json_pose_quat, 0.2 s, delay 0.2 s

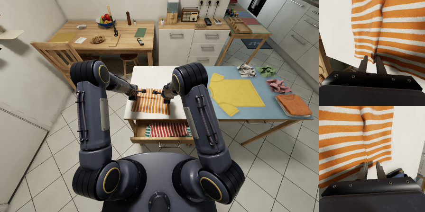R 600 -61 856, 49 -5 -87, 86 -9 49, 24. L 629 180 855, 49 -5 -87, -86 9 -49, 24. Base. Head 0 56. Camera 45 1 1571, 56 0 -83, 0 -100 0
{"right": {"position": [0.600, -0.061, 0.856], "rotation": [0.190, 0.720, 0.646, 0.171], "gripper": 0.024}, "left": {"position": [0.629, 0.180, 0.855], "rotation": [0.170, -0.646, 0.719, -0.190], "gripper": 0.024}, "base": [0.000, 0.000, 0.000], "head": [-0.001, 0.979]}

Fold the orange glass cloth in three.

{"right": {"position": [0.580, -0.060, 0.870], "rotation": [0.174, 0.724, 0.650, 0.154], "gripper": 0.028}, "left": {"position": [0.610, 0.182, 0.869], "rotation": [0.154, -0.650, 0.723, -0.175], "gripper": 0.028}}
